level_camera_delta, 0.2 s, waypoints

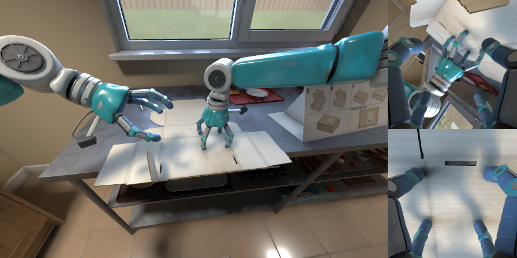R 66 310 333, -1 100 0, -60 0 -80, 92, tips 0 -52 123, 54 0 122, 0 53 123, -50 0 123. L -88 181 252, 80 59 12, -58 81 -8, 93, tips 0 53 123, 53 0 123, 0 -53 123, -53 0 123. Base. Head -7 39. Camera 325, 0 63 78, 100 0 0

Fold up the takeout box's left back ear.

R504516497500500500505t500497500i500500501m500502501r496500500 L500500501500500500501t500500500i500500500m500500500r500500500 B500500499 E498499
